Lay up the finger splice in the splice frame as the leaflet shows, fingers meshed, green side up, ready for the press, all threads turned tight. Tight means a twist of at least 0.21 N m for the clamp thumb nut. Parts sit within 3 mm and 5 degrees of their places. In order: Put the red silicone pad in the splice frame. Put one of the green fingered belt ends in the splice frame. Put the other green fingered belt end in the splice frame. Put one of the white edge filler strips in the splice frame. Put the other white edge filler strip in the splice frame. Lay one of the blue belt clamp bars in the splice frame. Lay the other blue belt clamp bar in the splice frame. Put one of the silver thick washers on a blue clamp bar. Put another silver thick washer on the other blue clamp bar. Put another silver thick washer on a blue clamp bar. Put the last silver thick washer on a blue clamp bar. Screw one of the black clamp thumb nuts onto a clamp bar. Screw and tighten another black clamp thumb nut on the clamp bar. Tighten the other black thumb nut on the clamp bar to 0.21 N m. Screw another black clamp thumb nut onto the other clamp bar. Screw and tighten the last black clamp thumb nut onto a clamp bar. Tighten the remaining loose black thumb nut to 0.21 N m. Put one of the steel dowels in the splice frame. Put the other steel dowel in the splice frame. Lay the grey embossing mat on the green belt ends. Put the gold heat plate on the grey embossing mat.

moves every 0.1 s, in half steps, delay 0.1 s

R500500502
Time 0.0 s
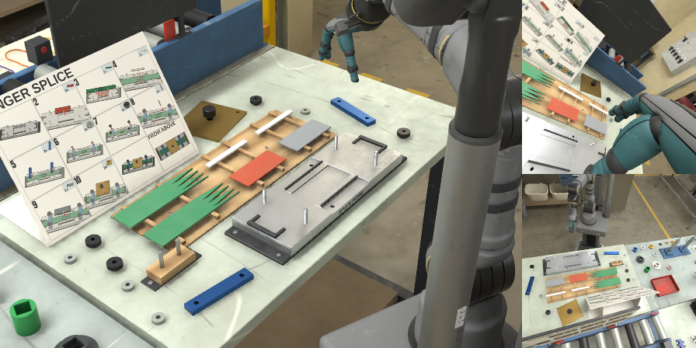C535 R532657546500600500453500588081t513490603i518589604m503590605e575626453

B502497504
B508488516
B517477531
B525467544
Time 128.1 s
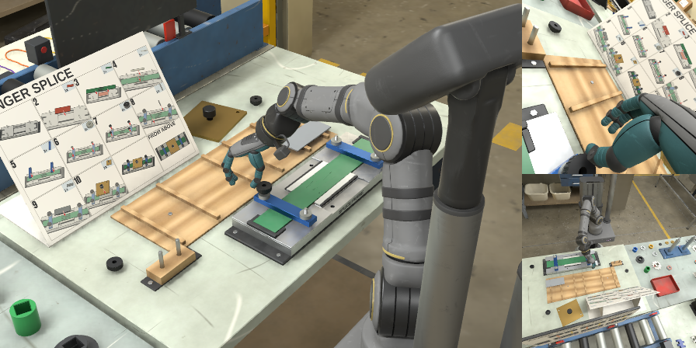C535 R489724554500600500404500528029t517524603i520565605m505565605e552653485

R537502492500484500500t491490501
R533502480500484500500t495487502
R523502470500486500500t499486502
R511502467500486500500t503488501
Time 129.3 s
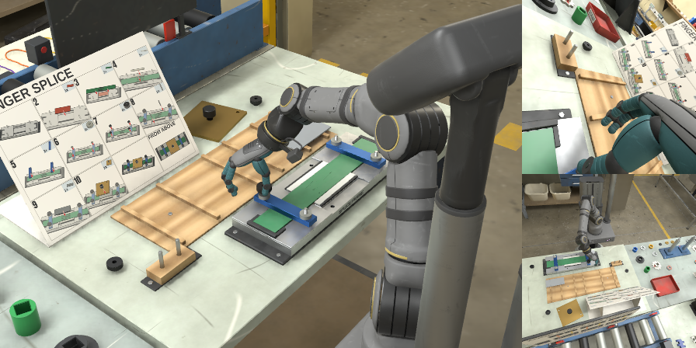C535 R489724547500600500400500505047t519505605i520565605m505565605e553653485

R499502537t493510500
R515502537t491506499
R526502530t489501500
R536502517t489496500
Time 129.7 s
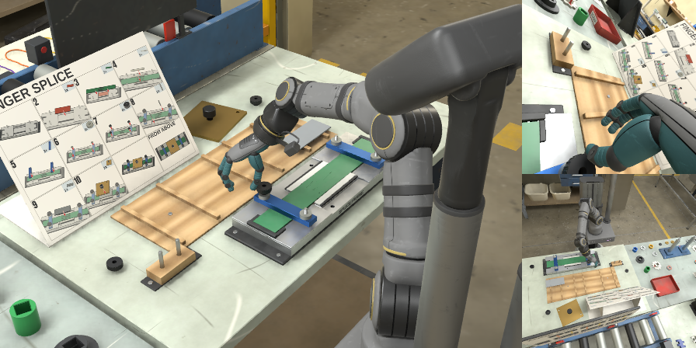C535 R488724551500600500400500500030t518523603i520565605m505565605e553655490

R541502506t491491501
R537502492t495488501
R531502479t499486501
R521502477t503487501
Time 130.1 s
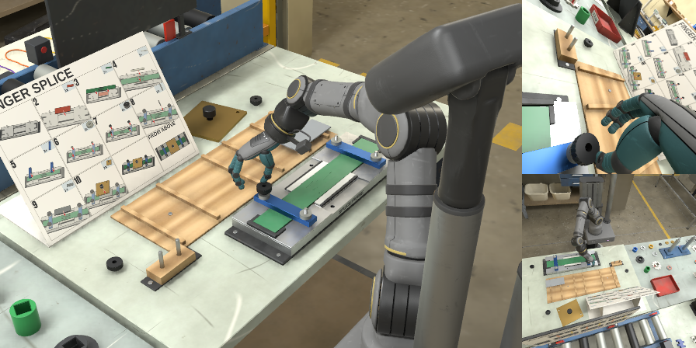C535 R493724552500600500400500500034t505519603i520565605m505565605e555655489

Rt506490501
Rt507495501
Rt505502501
Rt503505500
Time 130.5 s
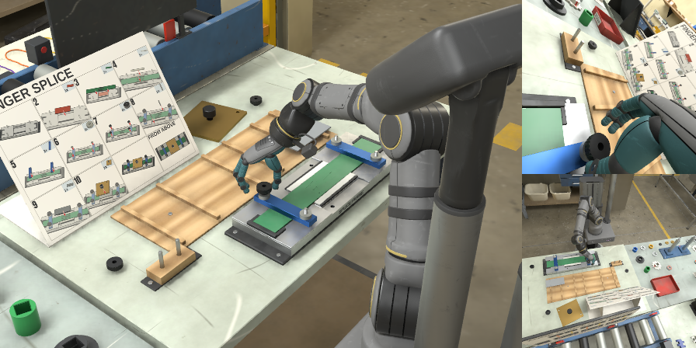C535 R495725550500600500400500500045t511508604i520565605m505565605e556653487

hold
Rt501504500
Rt501504500
R497500498t501505500
R493500489
R486500480t501505500
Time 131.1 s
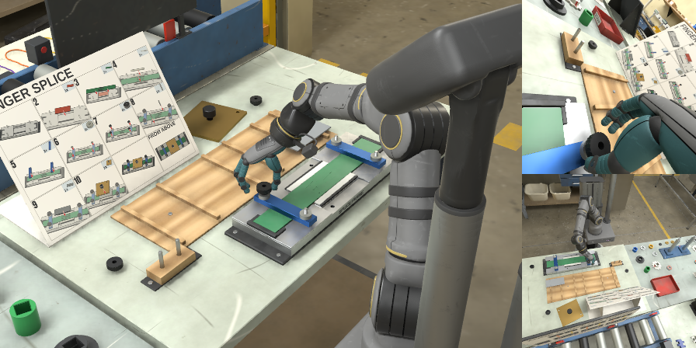C535 R496725550500600500400500500042t512511604i520565605m505565605e556653487

R477500477t502506500
R467500480499502502500
R460500492t502509500
R460500504t500510499
